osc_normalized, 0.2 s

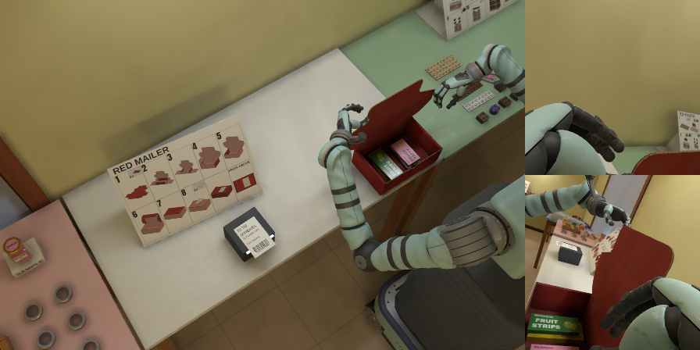R 455 -143 984, -22 44 -87, 52 81 27, 19, tips 13 24 104, 18 54 104, 3 56 105. L 525 144 1075, -2 -93 -37, -99 7 -13, 23, tips 13 -22 104, 18 -57 105, 3 -58 105. Base. Camera -116 890 2404, 42 -26 -87, -54 -84 -1

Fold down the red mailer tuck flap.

[0.050, -0.070, 0.084, 0.133, 0.109, -0.159, 0.41, 0.000, -0.020, 0.006, 0.000, 0.018, 0.006, 0.000, 0.006, 0.006, 0.000, 0.000, 0.000, 0.000, 0.000, 0.000, 0.42, 0.000, 0.000, 0.000, 0.000, 0.000, 0.000, 0.000, 0.000, 0.000, 0.000, 0.000, 0.000]
